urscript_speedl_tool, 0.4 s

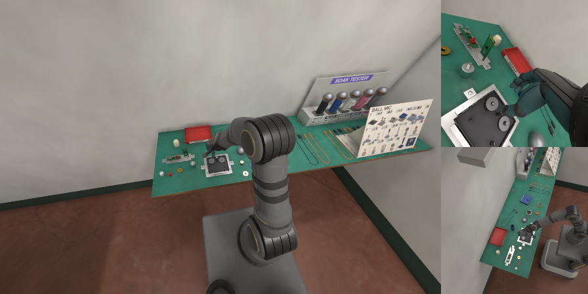R -51 641 481, 0 100 -3, -42 2 91, 41, tips 13 12 105, 20 66 106, 6 66 105. Base. Camera 1524, 0 78 63, 100 0 0

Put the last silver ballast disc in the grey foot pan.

speedl(in_tool([0.000, -0.003, -0.053, 0.00, 0.00, 0.00]), a=5)
rq_move(126)
set_thumb([0.000, 0.000, 0.000])
set_index([0.000, 0.000, 0.000])
set_middle([0.000, 0.000, 0.000])
set_base([0.000, 0.000, 0.000])
